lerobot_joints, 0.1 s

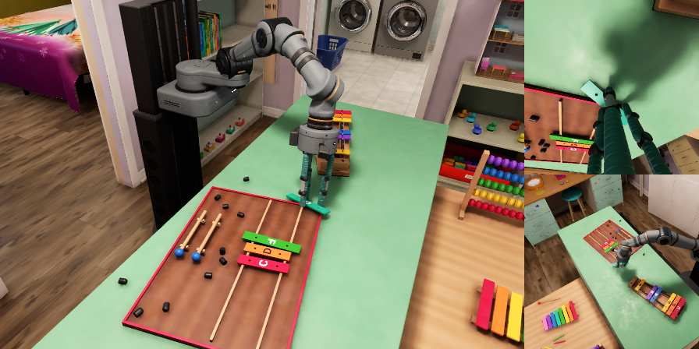R joints -7 39 52 63 -31 63 158, 639 -305 23, 7 -26 -96, 34 91 -23, 43. Torso joints 700. Base. Camera 874 -1071 665, -36 73 -58, 89 46 2
{"j1.pos": -7.3, "j2.pos": 38.8, "j3.pos": 52.1, "j4.pos": 63.4, "j5.pos": -30.7, "j6.pos": 63.1, "j7.pos": 157.8, "grip.pos": 33, "t1.pos": 699.9, "forward.pos": 0.0, "left.pos": 0.0, "turn_left.pos": 0.0}

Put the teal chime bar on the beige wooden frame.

{"j1.pos": -7.4, "j2.pos": 38.8, "j3.pos": 52.1, "j4.pos": 63.4, "j5.pos": -30.7, "j6.pos": 63.1, "j7.pos": 157.8, "grip.pos": 24, "t1.pos": 699.9, "forward.pos": 0.0, "left.pos": 0.0, "turn_left.pos": 0.0}
